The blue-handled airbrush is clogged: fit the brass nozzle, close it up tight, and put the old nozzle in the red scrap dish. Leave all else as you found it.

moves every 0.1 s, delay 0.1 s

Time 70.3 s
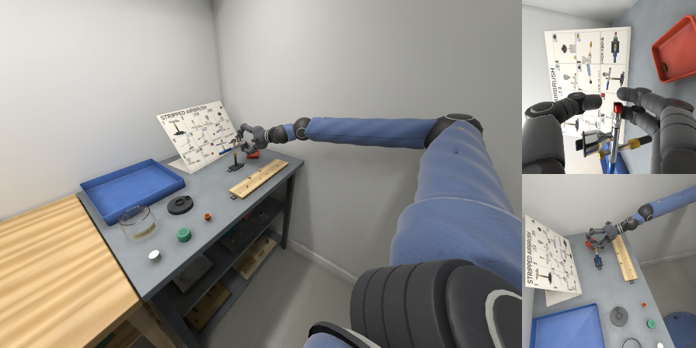C533 R467586469426534557527594479018t500478659i515521660m485517658e628540372

R476486517m500503502
R486481509e485488509
R500480498
R511482490
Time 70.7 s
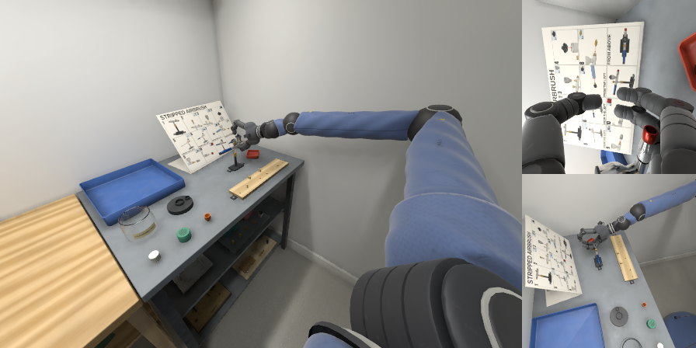C533 R461582473426535557528594479021t500478659i515521660m485522660e623536375

R516486486
R517495484
R518501484
R517505484m500495498
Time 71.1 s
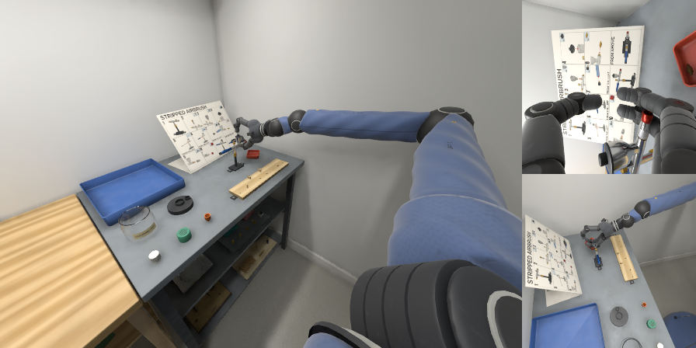C533 R467579469425533558527594480022t500478659i515521660m485524662e631540370

R513510487
R507514492m500494496
R500513498m500494495
R490509506m500495496e487495510
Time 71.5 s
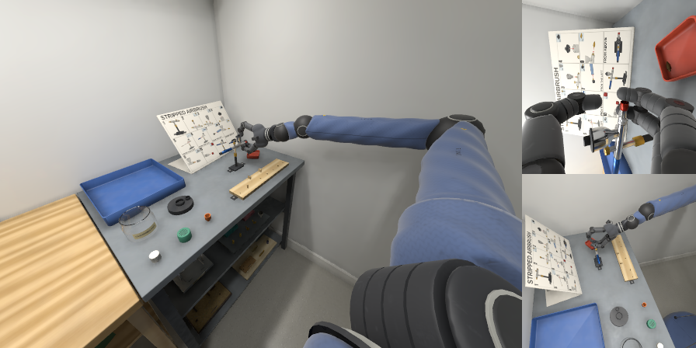C533 R471584466426534558527594480020t500478659i515521660m485520660e633543369

R479503514e477488517
R474495518m500501501e473485519
R476486517m500503502
R486481509
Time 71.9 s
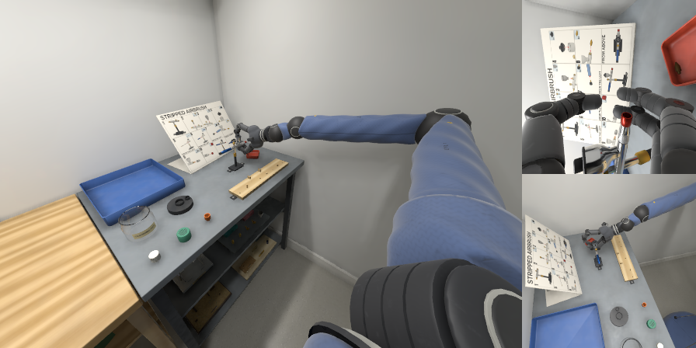C533 R463584472426535557527594479019t500478659i515521660m485518659e623537375

R500480498
R511481490
R516486486
R517496484
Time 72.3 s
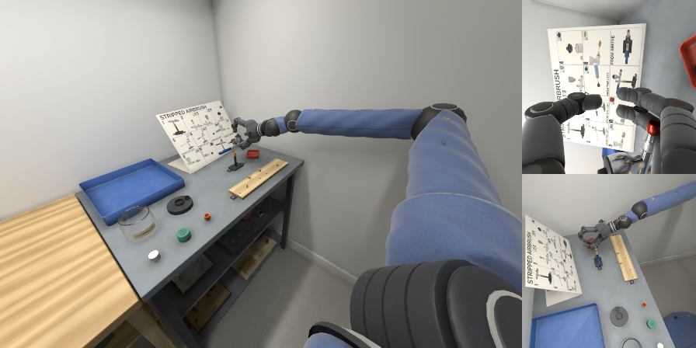C533 R463578471425534557527594479021t500478659i515521660m485523661e626537373

R518501484m500496499
R517505485m500495499
R514510488m500495498
R510513488m500494496
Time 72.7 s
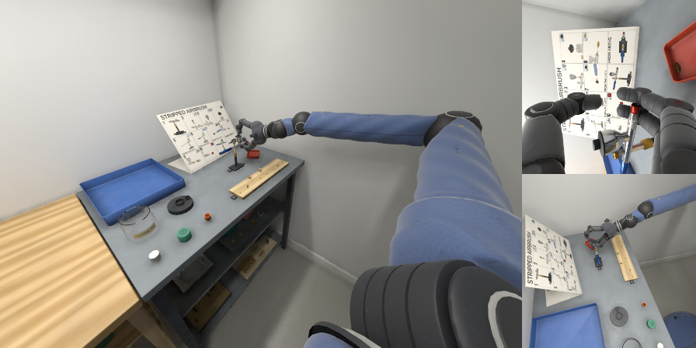C533 R470580466426533558527594480022t500478659i515521660m485523663e633542369

R509513486m500495496
R506509485m500495495
R503505485m500495496
R499502489t500505500i500495500m500499499e502499498
